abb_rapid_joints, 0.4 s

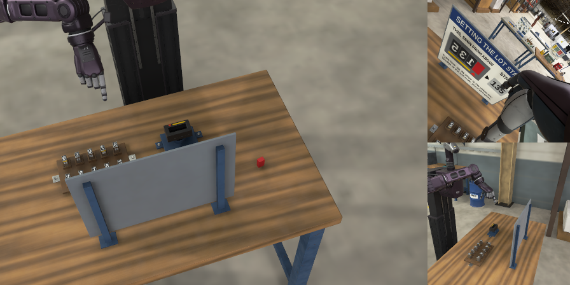R joints 115 62 -92 112 -100 81 -129, 499 -228 385, 0 0 -100, 100 0 0, 60, tips 13 -11 103, 13 89 104, 5 36 63, -8 34 56, -18 32 50. Torso joints 769. Base. Camera 1494 -257 1461, -55 18 -82, 34 94 -1
MoveAbsJ [114.9,61.8,-91.8,111.6,-99.9,80.6,-129.2], vmax, fine, tool0;
g_MoveTo 60.5;
Set_thumb [12.7,-10.6,103.2];
Set_index [13.1,88.8,103.9];
Set_middle [5.3,36.1,62.9];
Set_ring [-8.5,33.8,55.7];
Set_little [-17.7,32.3,50.2];
Set_torso [768.5];
Set_base [0.0,0.0,0.0];

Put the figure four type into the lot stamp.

MoveAbsJ [115.0,61.5,-91.8,111.7,-99.9,80.8,-128.9], vmax, fine, tool0;
g_MoveTo 60.8;
Set_thumb [12.5,-10.3,103.3];
Set_index [13.8,89.0,104.3];
Set_middle [4.9,35.5,63.6];
Set_ring [-8.6,34.0,55.6];
Set_little [-17.1,32.3,50.4];
Set_base [15.8,-96.1,1.9];
